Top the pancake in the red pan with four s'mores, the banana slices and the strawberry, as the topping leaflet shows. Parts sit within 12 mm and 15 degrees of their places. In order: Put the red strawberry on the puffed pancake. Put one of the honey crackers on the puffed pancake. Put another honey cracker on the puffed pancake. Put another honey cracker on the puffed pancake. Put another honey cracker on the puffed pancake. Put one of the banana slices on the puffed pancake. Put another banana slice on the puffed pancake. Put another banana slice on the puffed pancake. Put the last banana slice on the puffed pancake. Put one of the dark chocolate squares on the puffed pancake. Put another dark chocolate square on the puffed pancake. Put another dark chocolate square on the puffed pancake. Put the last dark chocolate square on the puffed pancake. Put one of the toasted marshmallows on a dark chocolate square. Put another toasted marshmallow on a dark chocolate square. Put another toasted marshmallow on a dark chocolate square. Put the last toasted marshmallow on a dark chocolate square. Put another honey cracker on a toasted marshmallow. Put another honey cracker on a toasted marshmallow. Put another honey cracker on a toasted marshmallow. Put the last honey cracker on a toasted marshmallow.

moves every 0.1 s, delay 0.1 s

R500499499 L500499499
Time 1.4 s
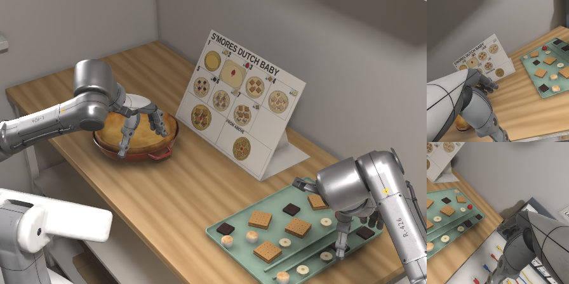C535 R568730502500600500564500577104t509490633i525612635m507613635r489613631e581703403 L458720571500600500436500423104t509510633i525388635m506387635r489387631e364713545

hold
L503498497501501500500e501494501
L508497495502502501500e502484502
L511495494502503501500e502476502
Re500500502 L512495493502503501500e500469501
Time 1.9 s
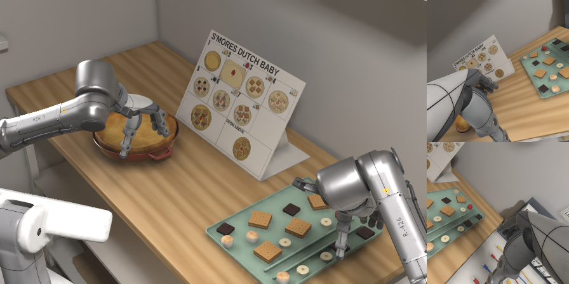C535 R568730502500600500564500577104t509490633i525612635m507613635r489613631e581703403 L460719571499600501435500424104t509510633i525388635m506387635r489387631e364709546

L510497494502503501500e497462498
L506499496501502501500e492459495
L500499499e490460492
L494500501499499499500e488465490
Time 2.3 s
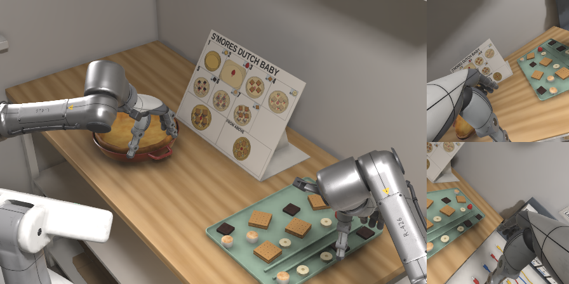C535 R568730502500600500564500577104t509490633i525612635m507613635r489613631e581703403 L464719569496600504432500427104t509510633i525388635m506387635r489387631e362693545

L489501504499497498500e486469488
L487502504498497498500e486474488
L488501504498497497500e488480489
L491500503498497498500e492488493
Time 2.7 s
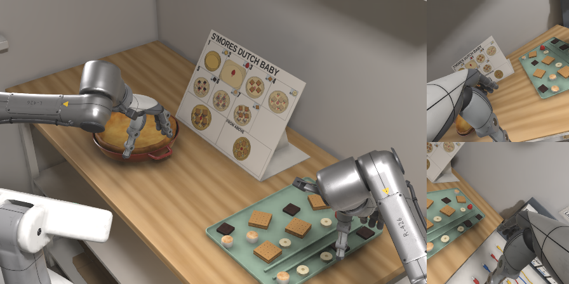C535 R568730502500600500564500577104t509490633i525612635m507613635r489613631e581703403 L460719570498600502434500425104t509510633i525388635m506387635r489387631e356680540

L494500501e497495497
hold
L500499498500500499500
hold
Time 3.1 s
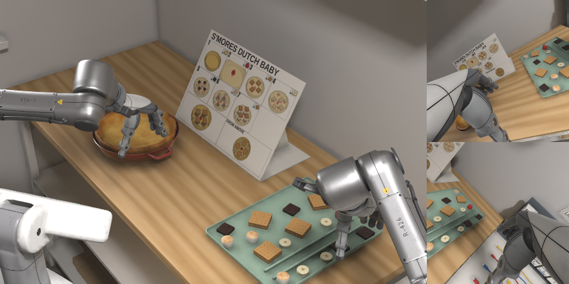C535 R568730502500600500564500577104t509490633i525612635m507613635r489613631e581703403 L458720572499600500436499423104t509510633i525388635m506387635r489387631e353676537

R499499498
hold
hold
L499498498
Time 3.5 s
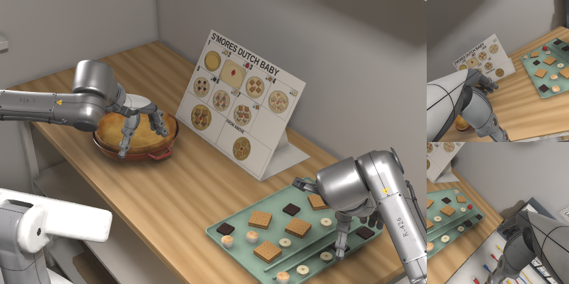C535 R568730502500600500564500577104t509490633i525612635m507613635r489613631e581703403 L458720571500600500436500423104t509510633i525388635m506387635r489387631e353676537

hold
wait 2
B500501499
B503508494
B507518485
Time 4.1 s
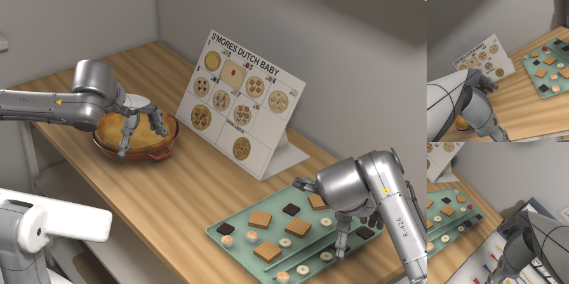C535 R568730502500600500564500577104t509490633i525612635m507613635r489613631e581703403 L458720571500600500436500423104t509510633i525388635m506387635r489387631e353676537

B512530475
B517540467
B521548460
B523554455
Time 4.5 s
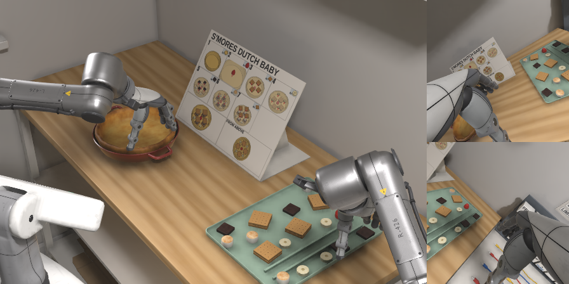C535 R569730502500600500569500573104t509490633i525612635m507613635r489613631e575703404 L464719579500600500431500427104t509510633i525388635m506387635r489387631e356676553

B525559451
B526560449
B525559450
B524556453
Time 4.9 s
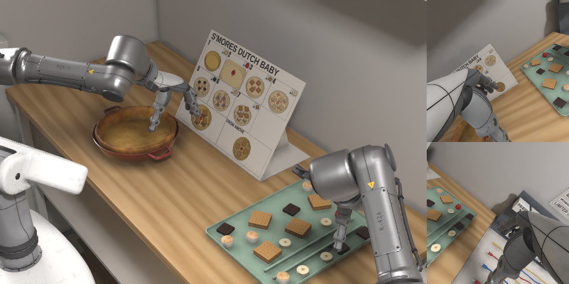C535 R570730506500600500578500562104t509490633i525612635m507613635r489613631e562703407 L477720597500600500422500438104t509510633i525388635m506387635r489387631e367676585

B522551458
B518543464
B514534472
B509523481
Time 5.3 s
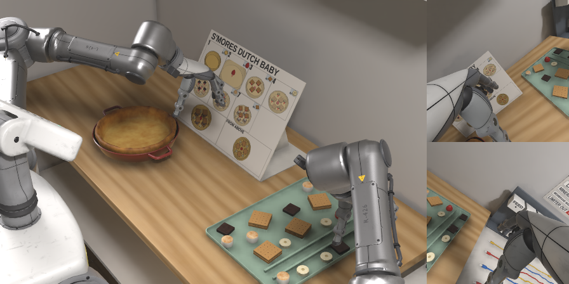C535 R572730509500600500586500552104t509490633i525612635m507613635r489613631e552703411 L491720611500600499414500448104t509510633i525388635m506387635r489387631e381676613

B504512490
hold
hold
hold
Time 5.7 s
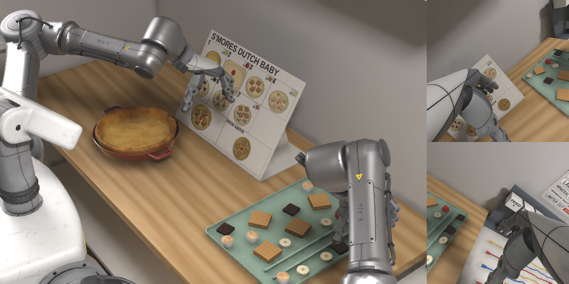C535 R573730509500600500587500548104t509490633i525612635m507613635r489613631e548703412 L495720614500600500413500451104t509510633i525388635m506387635r489387631e385676620

hold
hold
hold
hold
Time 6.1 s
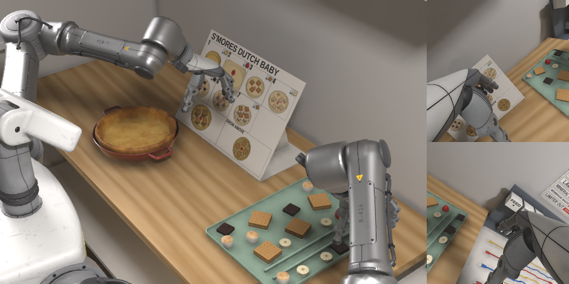C535 R573730509500600500587500549104t509490633i525612635m507613635r489613631e548703412 L496720614500600500413500451104t509510633i525388635m506387635r489387631e385676620

hold
hold
hold
Li499500500m500503500
Li497500500m499521497r499514501
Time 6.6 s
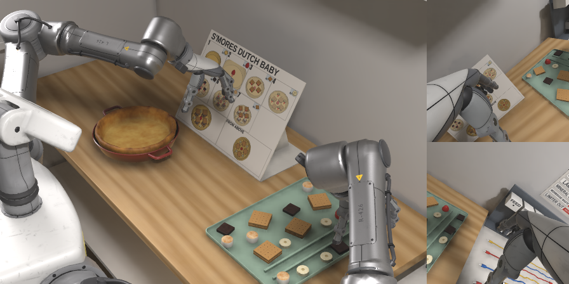C535 R573730509500600500587500549104t509490633i525612635m507613635r489613631e548703412 L495720614500600500413500451104t509510633i525388635m506387635r489387631e385676620

Li494500500m499551481r499542493
Li493500500m500557455r500564464
Lm501537452r501549446
Lm501512469r502522456
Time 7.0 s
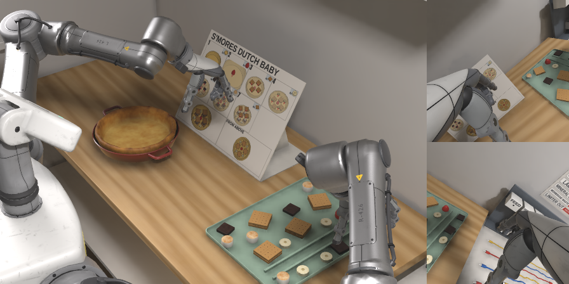C535 R573730509500600500587500549104t509490633i525612635m507613635r489613631e548703412 L495720614500600500413500451080t509510633i519388634m505441612r487435620e385676620

hold
Lm500501497r501501493
Lt500499500i499500500r500500495
R501499496 L504499497i500499500m500500499
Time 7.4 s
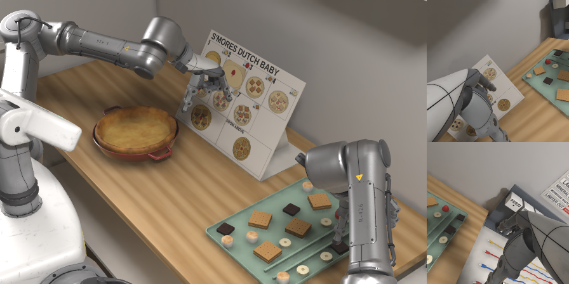C535 R573730509500600500587500549104t509490633i525612635m507613635r489613631e548703412 L495720614500600500413500451073t509510633i517389635m506453581r489457575e385676620

R504499493 L510499494t500498500i500501500
R509499487500501500500 L522499489500499500500t500495501i500503501
R514499481500502500500 L534500485500497500500t500498501i500499500
R521499473500504500500 L543503481500494500500t501496500i500500499
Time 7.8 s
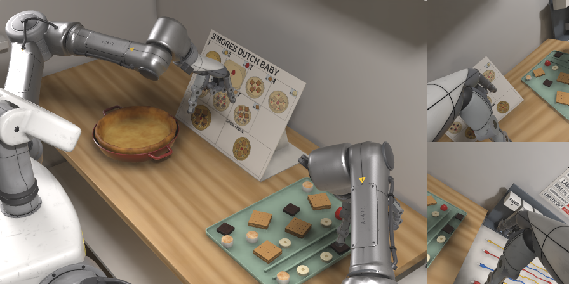C535 R575730506500600500588500548104t509490633i525612635m507613635r489613631e548703410 L500720612500600499413500451068t509507633i516393636m506453580r489457572e391677621

R526499467500506500500 L549505478501493500500t501495500i500502500
R529499462501507500500 L551508477501492500500t501492500i500506500
R532499458501508500500 L551511477501492499500t502492500i500505499e563509488
R534499456500508500500 L549515478501492499500t502490500e560509484
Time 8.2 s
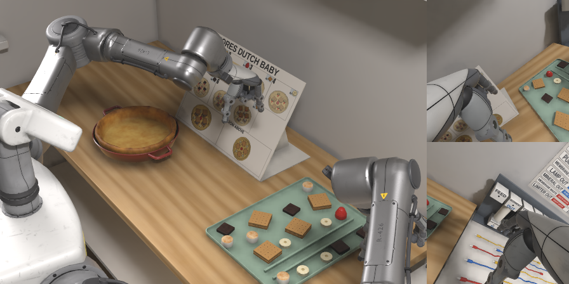C535 R586730494500600500591500541104t509490633i525612635m507613635r489613631e546702400 L521722604499600499418499443058t510501634i517400637m506453580r489457572e415680620

R534498456500508500500 L548519479501491499500t502490500i500501498e558512481
R532498459500508499500 L547523480501491499500t502490500i500503499
R529499463499507499500 L545527481501492499500t502490500i500507499
R524499469499505499500 L543531482500492499500t502490500i500509500
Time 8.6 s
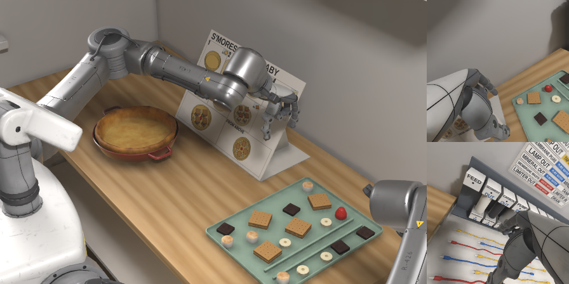C535 R601729476499600500595501530104t509490633i525612635m507613635r489613631e542701390 L542730596499600500426499433044t512488634i517403636m506453580r489457572e439685613

R519498475500504499500e498503495 L541533483500492499500i499510500
R512498482 L539536484501492498500t500499500i500510500e544522468
R507498488500501500500 L538538484501492498500t500501500i500505500
R503497494 L536538485501492498500t500501500i500505500
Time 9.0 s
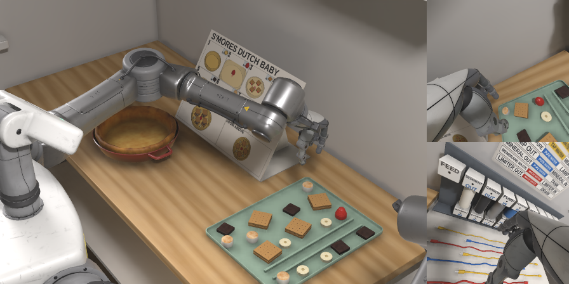C535 R610730464500600500597500525104t509490633i525612635m507613635r489613631e541701386 L561745588499600499435499424028t514479634i516416636m506453580r489457572e459694601

L534542486501492499500t500498500
L529541489501494499500t500495499i500507499m500500499r500499499
L523539491500496499500t500501500i500501500m501500500r500499500
L514531495t500501500
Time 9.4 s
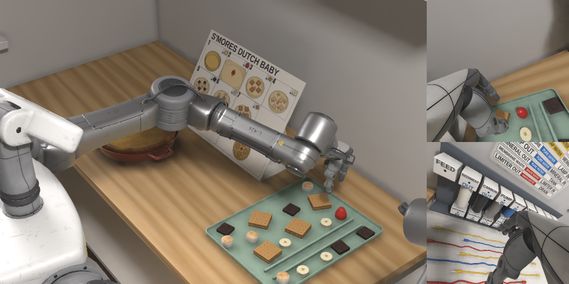C535 R611729463499600500597500524104t509490633i525612635m507613635r489613631e540700385 L576762582499600500443499418024t514478634i516421635m506453580r489457571e474704585

L505523498t500501500m500500501e509515485
L500512500501500498500t500499500e504507493
hold
hold
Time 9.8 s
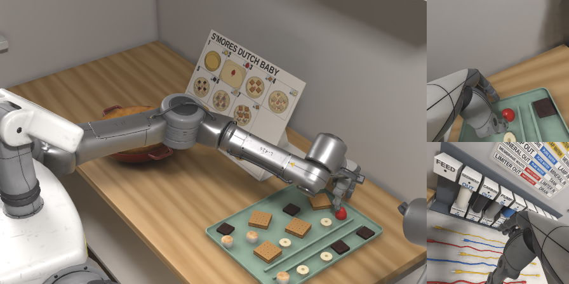C535 R611729463500600500597500524104t509490633i525612635m507613635r489613631e540700385 L580772581499600500444500417025t514478634i516421636m507453580r489456571e478710579

hold
hold
L498499501
R497498501 L498499502
hold
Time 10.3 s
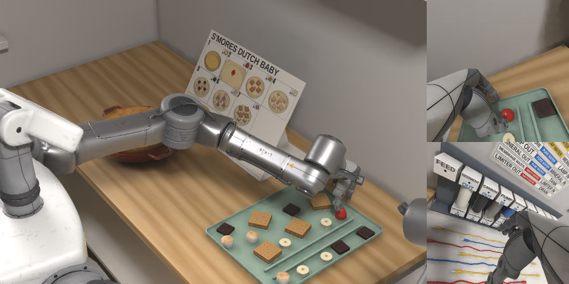C535 R611729463500600500597500524104t509490633i525612635m507613635r489613631e540700385 L580772581500600500444500417025t514478634i516421636m507453580r489456571e478710579

R498498501
hold
hold
L497507500t500498500i500502500
L497515500t500497500i500504500m500500499r500500499
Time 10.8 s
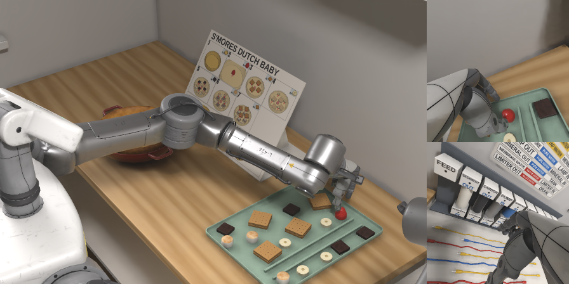C535 R611729463500600500597500524104t509490633i525612635m507613635r489613631e540700385 L580772581500600500444500417025t514478634i516421636m507453580r489456571e478710580

L497520500t500493499i500508499m500500497r500500497
L498519501t499500500i500501500m500499500r500501500
L498515501t500501500i500498500m500500501
L498510500
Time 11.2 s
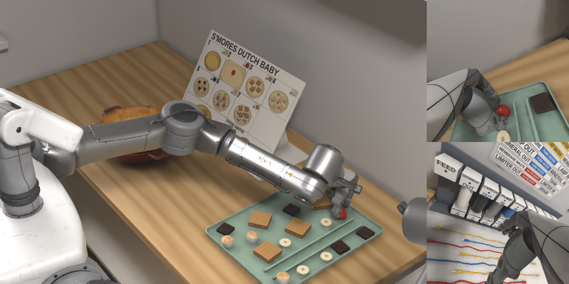C535 R611729463500600500597500524104t509490633i525612635m507613635r489613631e540700385 L580780581500600500444500417017t515473634i517426635m507453578r489456570e478715579

hold
hold
hold
L498499501t500498500i499503500
Lt501496500i500505500
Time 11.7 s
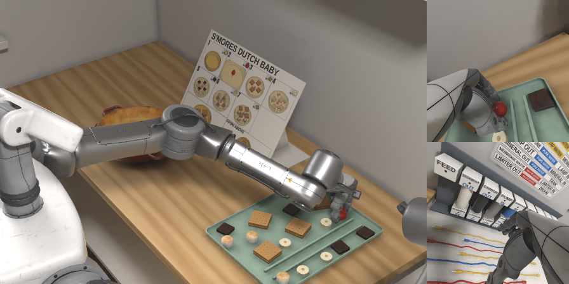C535 R611729463500600500597500524104t509490633i525612635m507613635r489613631e540700385 L580783581500600500444500417021t514475634i517423635m507453580r489457571e478717578

Li500505500
L498499500t500497501i500505500
Lt500497501i500505500
Lt500499500i500502500
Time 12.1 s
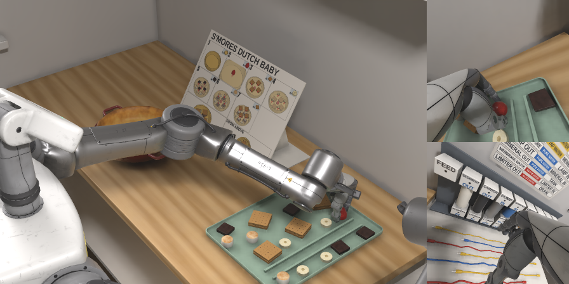C535 R611729463500600500597500524104t509490633i525612635m507613635r489613631e540700385 L580783581500600500444500417015t515472634i516428636m507453580r489457571e477717578

Lt500495498i501506498m500500498r500499498
Lt500494498i501507498m500500496r500500497
L498498500t501492498i501509498r500500497
L498496500t501491499i501507499m500500497r500500497
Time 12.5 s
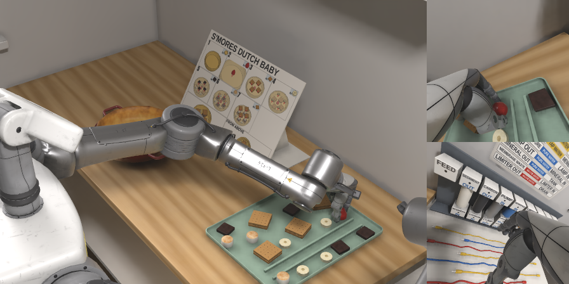C535 R611729463500600500597500524104t509490633i525612635m507613635r489613631e540700385 L580783581500600500444500417014t515471634i517430635m507453578r489456569e477717578

L498493500t501492499m500500497r500500497
L498491500t501492498m500500497r500500497
L498487500t500493498i500508498m500500497r500499497
L498483500t500493498m500500497
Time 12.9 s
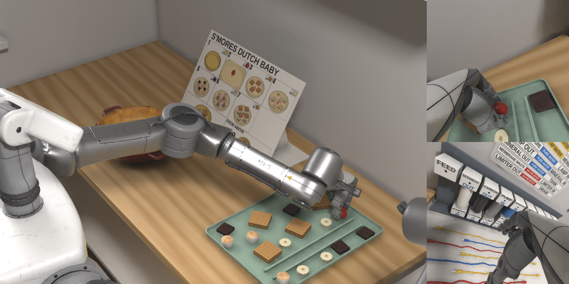C535 R611729463500600500597500524104t509490633i525612635m507613635r489613631e540700385 L580781581500600500444500417013t515470634i517430636m507453574r489457565e477716579

L498481501e503488499
L498482501t500493499i501508498m500499498r500499498
L499486500
L499493500
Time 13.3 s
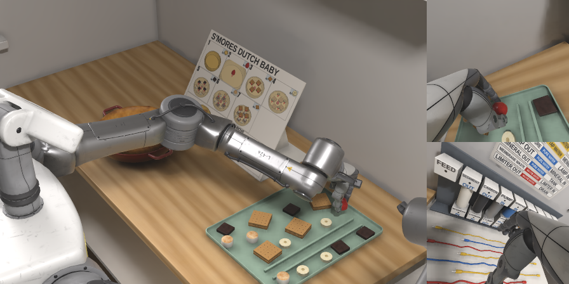C535 R611729463500600500597500524104t509490633i525612635m507613635r489613631e540700385 L580774581500600500444500417013t515470634i516430636m507453570r489455563e477711580

Lt500492498i501507498r500499500
hold
hold
L497488501t500493498
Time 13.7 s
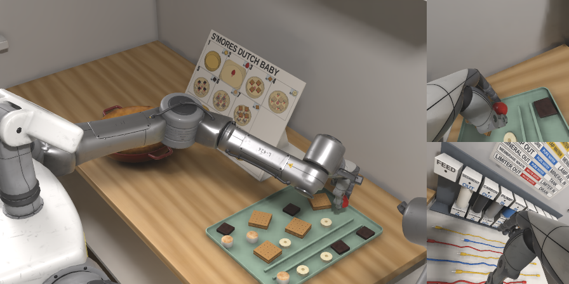C535 R611729463500600500597500524104t509490633i525612635m507613635r489613631e540700385 L580773581500600500444500417013t515470634i516430635m507452570r489454562e477710580

L494478502t500493498
L481472509t500493498
L466473517500499500500t500493498
L455481524499498500500t500492498e469486540
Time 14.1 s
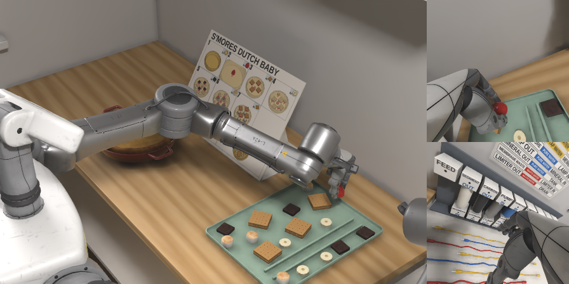C535 R611729463499600500597501524104t509490633i525612635m507613635r489613631e540700385 L575764583501600501445501417013t515471634i516430635m507452570r489454562e474707585

L450490527499497501500t500492499
L449496528499496501500t500493499
L450499528500495501500t500493498
L450500529500495501500t500492498e462496529
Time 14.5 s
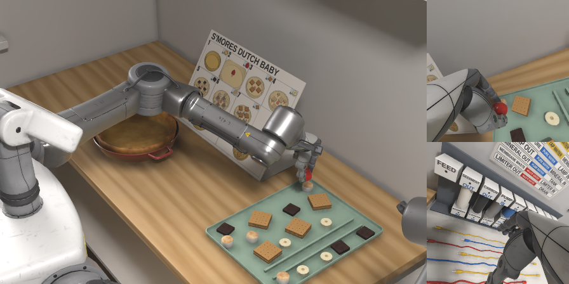C535 R611729463499600500597500524104t509490633i525612635m507613635r489613631e540700385 L555760594501600500449501414013t515471634i516430635m507452570r489454562e458702602

Re502503504 L450500530499495502500t500492498e461496526
L450500531499495501500t499493499e458495525
L450501532499495501500t499493499
L452499533500495501500t499492498
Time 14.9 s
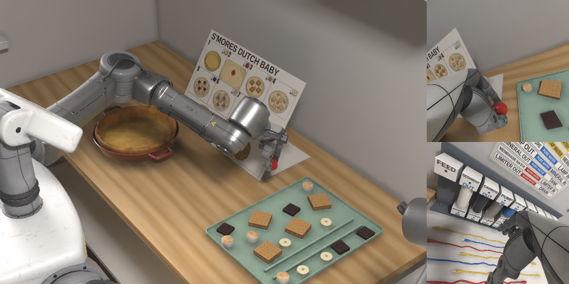C535 R611729463499600500597500524104t509490633i525612635m507613635r489613631e540701385 L534760606501600500455501411013t515471634i516430635m507452570r489454562e440700614

L452500533500495501500t499492498
L452500533499495501500t499492498e456494514
L452500533499495501500t499493498e456491511
L452499533500495501500t499493498e457490508
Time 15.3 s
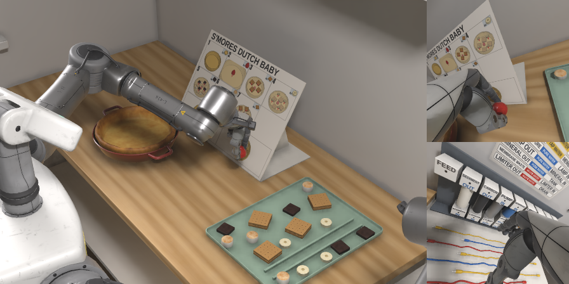C535 R611729463500600500597500524104t509490633i525612635m507613635r489613631e540700385 L511760622501600500462500407013t515471634i516430635m507452570r489454562e415697623

L452500533500495501500t499493498e456493506
L454499533500495500500t499492498e459492503
L454500533500494500500t499492499e459490501
L453499533500494501500t499492499
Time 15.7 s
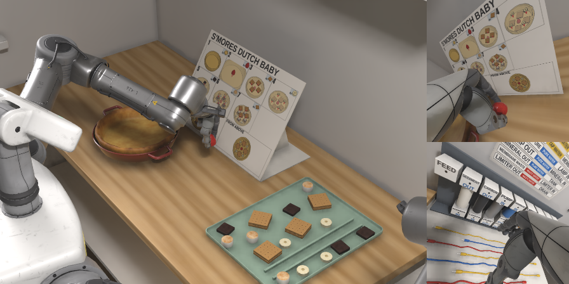C535 R611729463500600500597500524104t509490633i525612635m507613635r489613631e541700386 L494760634501600500468500405013t515471634i516430635m507452570r489454562e400694624

L453499533500495501500t499492498
L454499533500495500500t499492498
L454499533500495500500t499493498
L454499533500495500500t499493498
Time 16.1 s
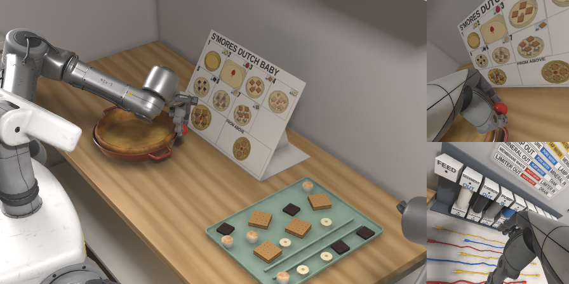C535 R611729463500600500597500524104t509490633i525612635m507613635r489613631e541701386 L474760648500600500476500403013t515470634i516430635m507452570r489454562e381689622

L454499532500495500500t499493498
L453499532500495500500t499492498
R499499499 L454500532500496500500t499492498
L458502530t499492498
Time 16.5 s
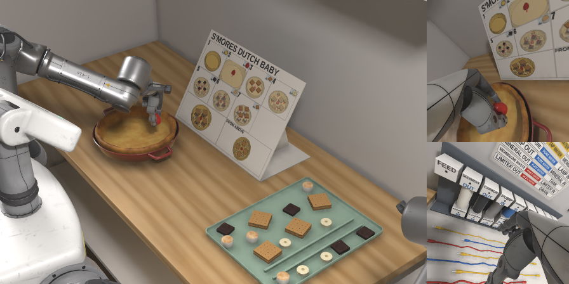C535 R611729463500600500597500524104t509490633i525612635m507613635r489613631e541701386 L452760664500600500483500401013t515471634i516430635m507452570r489454562e364682617

L463503525501499500500t499492498
L473503518501499500500t499493498
L484503511t498493498
L493502505t498493498
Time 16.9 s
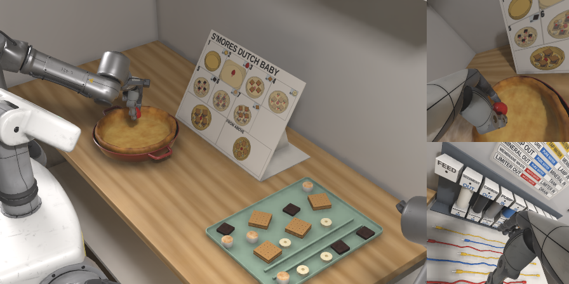C535 R611729463500600500597500524104t509490633i525612635m507613635r489613631e541701386 L441762672500600500485500401013t515471634i516430635m507452570r489454562e358680614

Lt498492499
Lt498492499
Lt498492498
Lt498492498
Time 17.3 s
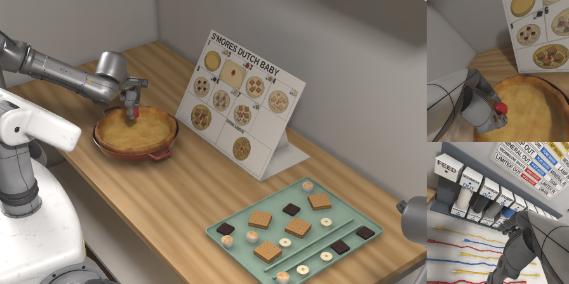C535 R611729463500600500597500524104t509490633i525612635m507613635r489613631e541701386 L440763673500600500485500401013t515471634i516430635m507452570r489454562e358679614

L499499499t498493498
L500499498t498493498
L500499497t498492498
Lt498492498
Lt498492498
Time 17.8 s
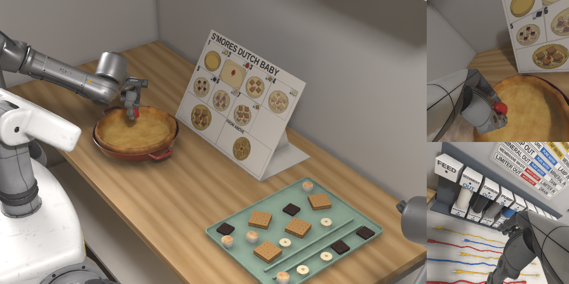C535 R611729463500600500597500524104t509490633i525612635m507613635r489613631e541701386 L440763672500600500485500401013t515471634i516430635m507452570r489454562e358679614

Lt498492498
Lt498492498
L499503499t498492498
L500511499t498492498
L500520499t498492498
L500527499t498492498
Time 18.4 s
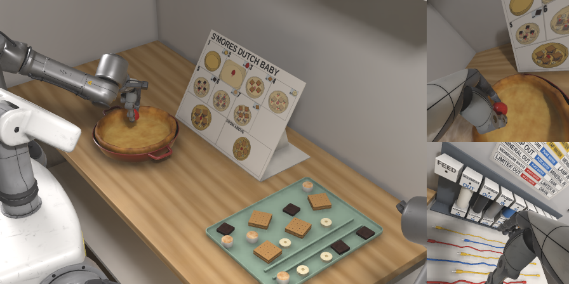C535 R611729463500600500597500524104t509490633i525612635m507613635r489613631e541701386 L440765672500600500485500401013t515471634i516430635m507452570r489454562e358680614

L499528499t498492498
L499524499500500500500t498492498
L499517499t498492498e507506504
L499511499t498492498
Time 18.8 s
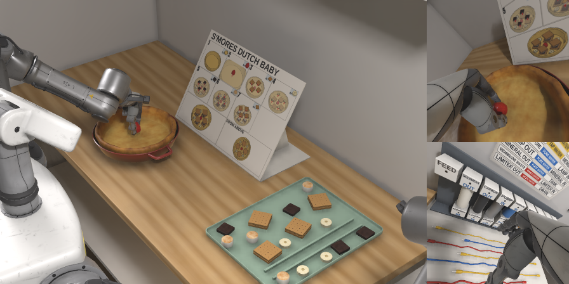C535 R611729464500600500597500524104t509490633i525612635m507613635r489613631e541701386 L440776672500600500485500401013t515471634i516430635m507452570r489454562e361685616

L500505499t499496499i501504499
Lt500501500i500501500
L499499499i500499500
hold
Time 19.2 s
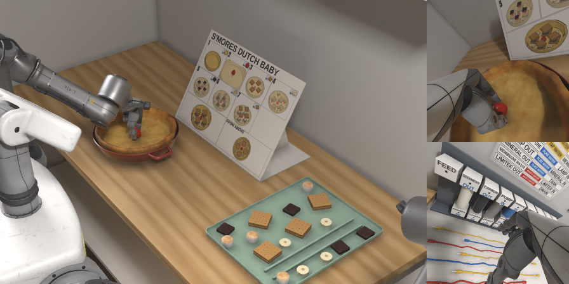C535 R611729463500600500597500524104t509490633i525612635m507613635r489613631e541701386 L440780672500600500485500401014t515471634i516430635m507452570r489454562e363686617

Lt500501500i500499500
Li500499500
Lt499505500i500495500m500500501
Li500494500m500499503r500502504
Lm500500506r500501506
